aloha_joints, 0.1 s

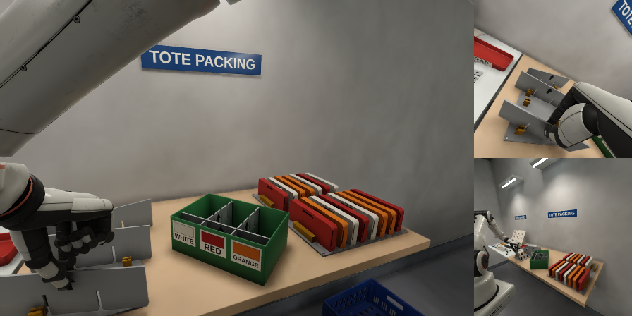R joints -43 48 74 -68 71 88, 677 373 96, 6 -4 -100, 78 -62 7, 0, tips 22 52 177, 24 71 177, 9 61 98, -14 58 88, -30 57 79. Torso joints 542. Base. Camera 220 375 395, 74 -63 -24, -64 -77 2
[-0.748, 0.837, 1.296, -1.188, 1.241, 1.528, 0.00, 0.022, 0.052, 0.177, 0.024, 0.071, 0.177, 0.009, 0.061, 0.098, -0.014, 0.058, 0.088, -0.030, 0.057, 0.079, 0.542, 0.000, 0.000, 0.000]

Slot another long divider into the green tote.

[-0.745, 0.780, 1.290, -1.180, 1.290, 1.456, 0.00, 0.024, 0.073, 0.170, 0.026, 0.058, 0.172, 0.009, 0.061, 0.095, -0.014, 0.059, 0.084, -0.030, 0.058, 0.076, 0.542, 0.000, 0.000, 0.000]
